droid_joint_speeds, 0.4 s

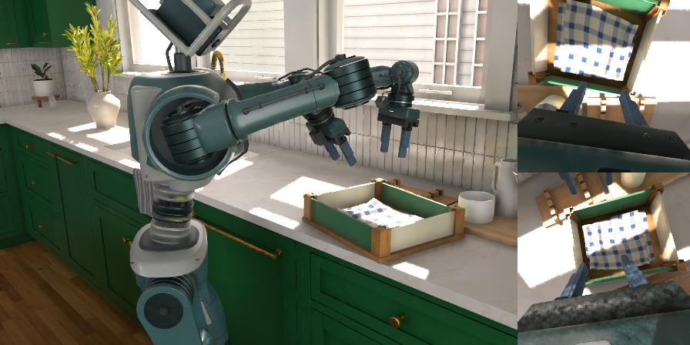R joints 107 6 -98 109 -107 73 83, 415 95 201, 47 22 -86, 41 -91 0, 60. L joints 91 22 -80 60 -88 104 -118, 567 158 197, -12 -4 -99, -40 92 2, 60. Torso joints 486. Base. Camera 116 -1209 545, 6 96 -27, 100 -7 -4

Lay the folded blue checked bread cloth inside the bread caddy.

[0.10, 0.16, 0.08, 0.14, 0.05, 0.05, -0.04, 0.45, 0.12, -0.16, 0.01, -0.22, -0.02, 0.05, -0.05, 0.45, 0.000, 0.000, 0.000, 0.000]
